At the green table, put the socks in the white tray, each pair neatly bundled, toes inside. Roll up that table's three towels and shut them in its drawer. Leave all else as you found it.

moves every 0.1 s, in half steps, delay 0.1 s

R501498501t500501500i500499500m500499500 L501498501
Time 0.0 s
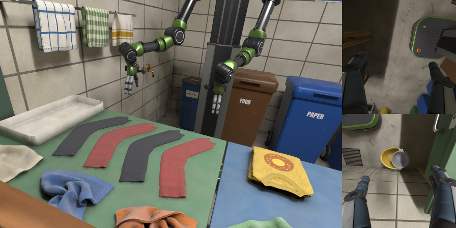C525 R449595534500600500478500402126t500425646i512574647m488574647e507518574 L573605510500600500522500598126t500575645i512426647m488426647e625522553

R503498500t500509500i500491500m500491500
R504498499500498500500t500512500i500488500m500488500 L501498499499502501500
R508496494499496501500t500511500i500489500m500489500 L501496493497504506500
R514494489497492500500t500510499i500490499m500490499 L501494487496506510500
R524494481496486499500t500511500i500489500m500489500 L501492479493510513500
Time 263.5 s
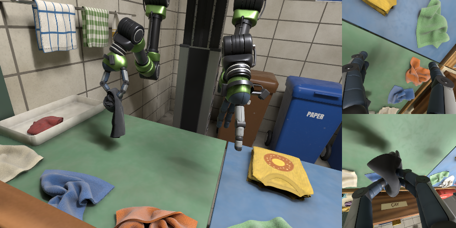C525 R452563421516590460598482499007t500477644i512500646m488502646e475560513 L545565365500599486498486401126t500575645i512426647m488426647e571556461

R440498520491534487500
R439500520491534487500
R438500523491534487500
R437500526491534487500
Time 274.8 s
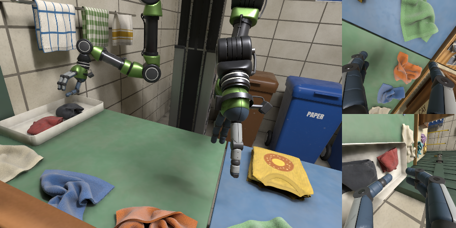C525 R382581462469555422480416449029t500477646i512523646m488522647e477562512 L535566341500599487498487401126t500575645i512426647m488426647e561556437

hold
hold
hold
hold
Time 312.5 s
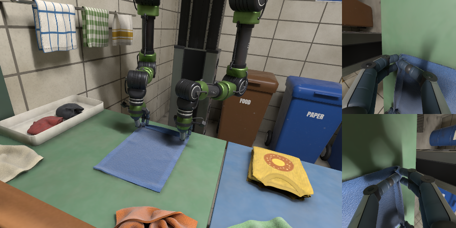C525 R475611455522579557529439574000t500494645i512509648m488509647e471562522 L525611435522579557471561426000t500507643i512491645m488491645e579562476

R494500483534500487500 L494502483534500487500
R494500489522500491500 L496500488524500490500
R497498495
R500498500505500497500
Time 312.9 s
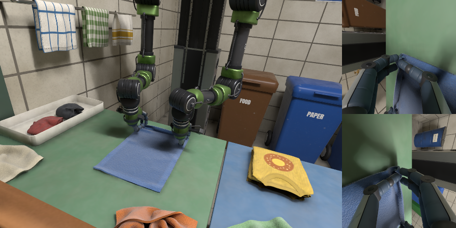C525 R474611452527568568525426563000t500494645i512509648m488509647e471562511 L524611433527567569475574437000t500507642i512491645m488491646e572562469

hold
hold
hold
R497498495504500500500 L496498493504500498500
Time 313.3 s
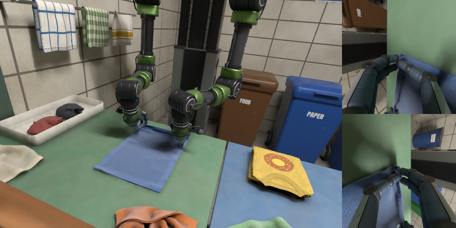C525 R475610452528567569524426562000t500494645i512509648m488509647e471562511 L524611433527567569475574438000t500507642i512491645m488491646e572562469

R495496487510500497500 L494494485509500495500
R491496478513500495500 L491496478515500494500
R487498471515500494500 L490498472517500494500
R488502472513500495500 L488502472513500495500
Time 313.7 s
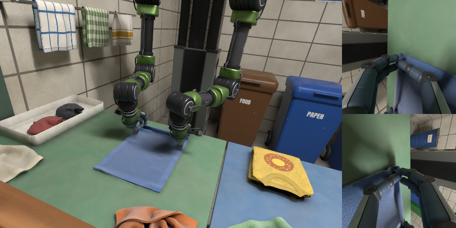C525 R473610449529562573523421557000t500494645i512509648m488509647e470562505 L523610430529562573478579443000t500507642i512491645m488491646e568562464

R490504476511500494500 L490504476510500497500
R494504485 L494504485
hold
hold
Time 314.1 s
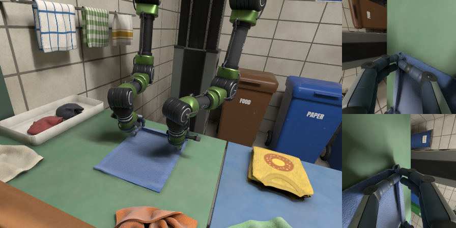C525 R472610446530557576521418553000t500494645i512509648m488509647e469562499 L522611426530558576479582446000t500507642i512491645m488491646e564561460

L500498500500500500500
hold
hold
R501498502489500506500 L501498502488500504500
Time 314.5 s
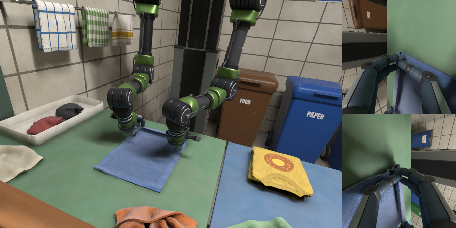C525 R472611446530558576521418554000t500494645i512509648m488509647e469562499 L521611426530558576479582446000t500507642i512491645m488491646e564561460

R501496502476500510500 L502498504477500507500
R502496504466500513500 L502496504466500513500
R502494504464500514500 L503494505466500513500
R502496504474500511500 L502494504474502511500
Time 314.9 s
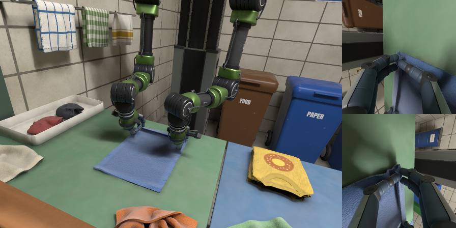C525 R472610446527570566526428565000t500494645i512509648m488509647e470562506 L521611426526570567475572435000t500507642i512491645m488491646e569562465

hold
hold
hold
hold
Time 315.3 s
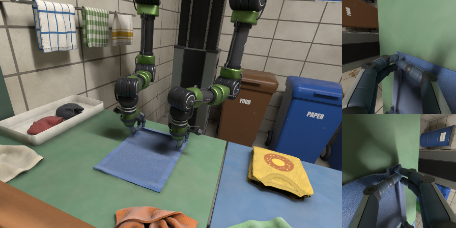C525 R472610446525574562528433569000t500494645i512509648m488509647e471562509 L521610426525574562472567431000t500507642i512491645m488491646e570562467

hold
hold
hold
R502498504 L502500504
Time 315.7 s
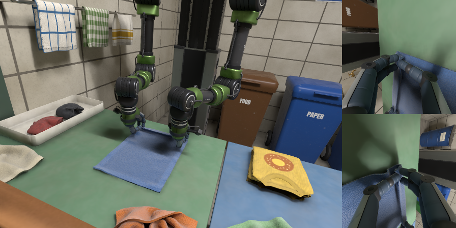C525 R472610446525574562528433569000t500494645i512509648m488509647e471562509 L522610426525574562472567431000t500507643i512491645m488491646e571562468

hold
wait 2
R498498501492500502500 L501498502492500502500
R499498498485500506500t500507497i500493497m500493497 L500498500485500506500t500499500i500502499m500503499
R498498496476500510500t500497499i500501498m500501498 L499498498476500510500t500505502i500497500m500497500
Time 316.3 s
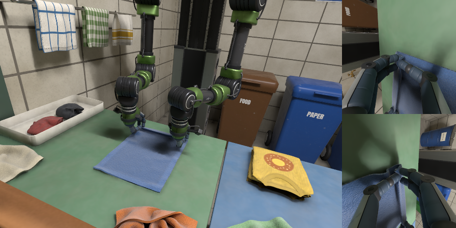C525 R472610446524577560528436571000t500493646i512509648m488509647e471562511 L522610426524576560472564429000t500507643i512491645m488491646e572562469

R499498498471500513500t500491500i500506499m500506499 L498498496471500513500t500509503i500494501m500494501
R498498496470500511500t500490500i500507499m500507499 L500498496471498513500t500510503i500493502m500493501
R499500498473500509500t500491500 L498498496474498511500i500495501
R499500498483500506500t500496500i500503500 L499500498481500507500t500503500
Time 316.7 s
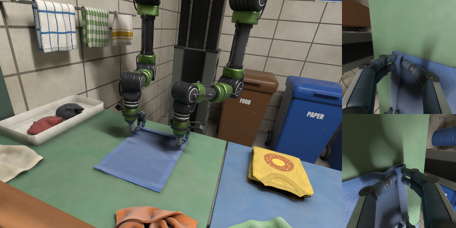C525 R472610445519586547532449580013t500484645i512515646m488515646e471562518 L521610425519586547468551420014t500516646i512485647m488485646e577562474

Rt500499500 L499500498m500499500
R500500500496500502500
Rt500502499i500498499m500498499
Rt500506498i500495499m500495499
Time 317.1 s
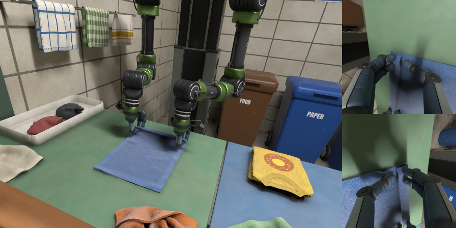C525 R471610444517588544533453582015t500483645i512516646m488516646e471562520 L521611425517589543467546418016t500517645i512484646m488484647e578562475

R501498502t500509497i500493498m500493498
Rt500508497i500494498m500494498
Rt500506498i500495498m500495498
R503498501498500501500t500500501i500499500m500499500 L499498503
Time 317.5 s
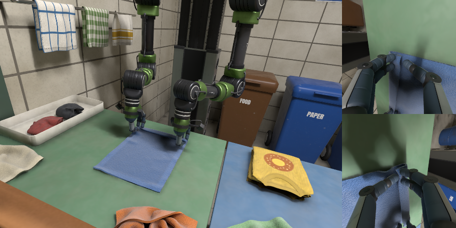C525 R471610444517588543533453582000t500492642i512509644m488509644e471562520 L521611425517589543467546418016t500517645i512484646m488484647e578562475

R504496503495500503500t500497502i500501501m500501501 L498496505496500502500
R509492504488500504500m500502502 L496492509488500504500
R517488507478500509500t500497501i500502501 L493488517477500507500
R525484510468500512500t500498501 L488484524466500513500
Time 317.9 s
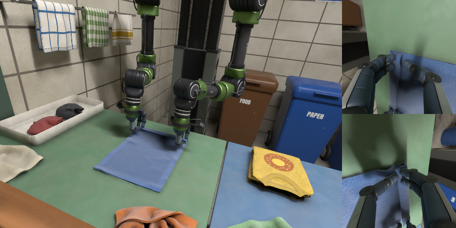C525 R472610444515591539534458584004t500489644i512510645m488511646e471562524 L520610425516591539466542416016t500517645i512484646m488484647e580562477

R531486511461500516500t500498501 L486484530459500517500
R534488514457500518500i500501501m500501500 L485488532457500518500
R535492516455500517500 L484492535456500518500
R536494517453500518500t500497501i500504501m500504501 L485494537456500518500
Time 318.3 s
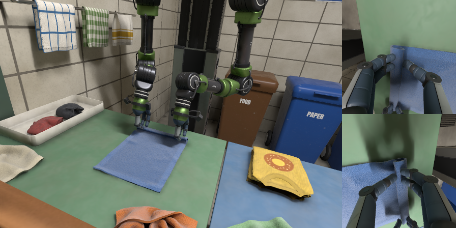C525 R477608446506598517537482591007t500487645i512512646m488511646e467559537 L518608430507598516464518409016t500517645i512484646m488484647e592560483

R536496517453500518500t500496501 L487496536454500519500
R533498517455500517500 L489498535456500518500
R528504515456498516500i500502500m500502500 L491504530457500518500
R522508511460498514500 L492508524462502517500
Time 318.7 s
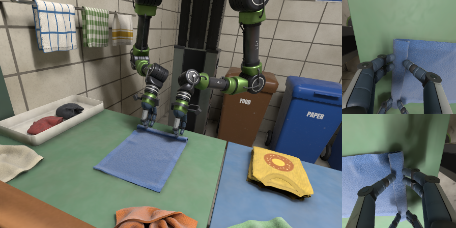C525 R482608448496600492537509592014t500484646i512515647m488515647e454554546 L515608435498600491463491407016t500517645i512484646m488484647e606556480

R515510508470498511500 L495510516471502513500
R509510504479500507500 L496510509480502510500
hold
hold
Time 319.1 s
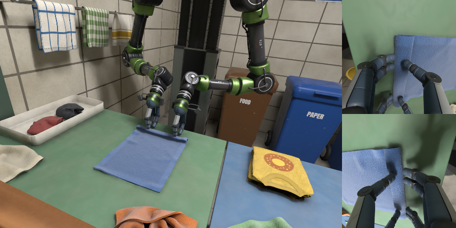C525 R484609449491597478536524590015t500484646i512516647m488516647e446552547 L514609436491597478464476410016t500517645i512484646m488484647e611554475

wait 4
L500500500
R499500498 L499502498
hold
hold
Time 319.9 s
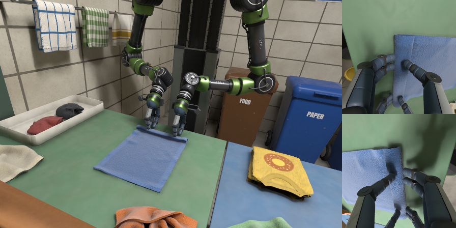C525 R484609448491597477536524590015t500484646i512516647m488516647e446552547 L514610436491597477464476410016t500517645i512484646m488484647e611554475

hold
R498500496 L498500496
R498500492 L498500492
R494500485 L494500485
R492500480 L493500479
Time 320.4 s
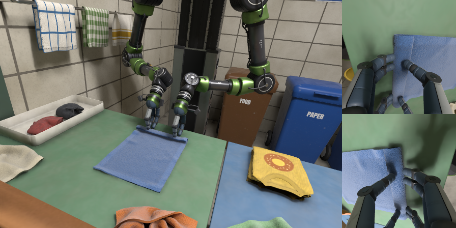C525 R484609447491597477536524590015t500484646i512516647m488516647e447552547 L514610435491597477464476410016t500517645i512484646m488484647e610555476

R489500474 L491500473
R488500472 L490500472
R488500472 L490500472
R490500472 L488500472
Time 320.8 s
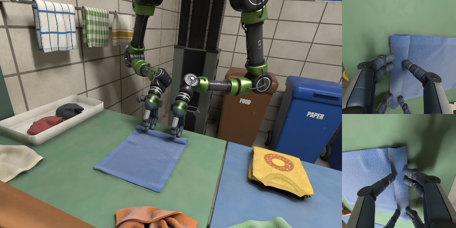C525 R482610443491597477536524590015t500484646i512516647m488516647e451553546 L512610431491597478464476410016t500517645i512484646m488484647e608556479

R491500478 L491500478
R494500483 L494500483
R497500490
hold
